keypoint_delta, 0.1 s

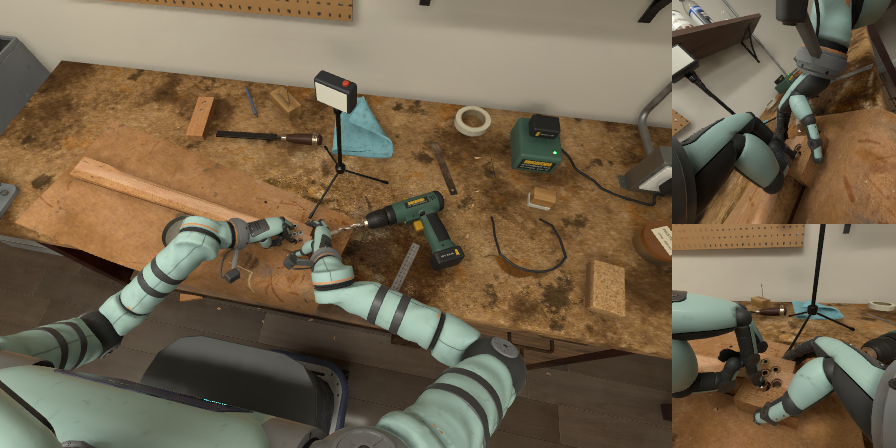R -106 724 332, -64 71 30, 42 -1 91, 67, tips 12 -2 105, 17 77 106, 3 77 106. L -134 704 320, 33 94 9, -79 33 -51, 0, tips 18 -37 67, 14 -42 105, 5 -36 62. Base. Camera 750, -3 89 45, 100 4 0

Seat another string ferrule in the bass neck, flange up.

R500499501507500512494501485t504526500i500483500m500491499 L500502500498501500499501500t501500500i499499499m500500500 B500500500
